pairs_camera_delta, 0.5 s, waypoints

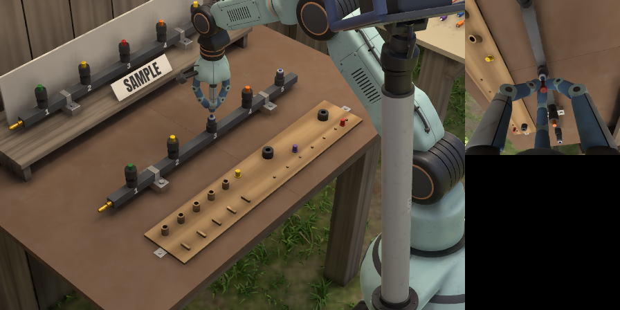R -52 -127 1952, -2 76 65, -9 -65 75, 7, tips 0 -11 146, 11 7 146, -10 5 146. Base. Camera 2109, 2 -76 -65

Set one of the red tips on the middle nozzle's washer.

position x=+1 y=+17 z=+15 grip=-7 thumb thumb_x=+0 thumb_y=+9 thumb_z=-5 index index_x=-13 index_y=-7 index_z=-8 middle middle_x=+13 middle_y=-6 middle_z=-7 | base forward=+0 left=+0 turn_left=+0.0
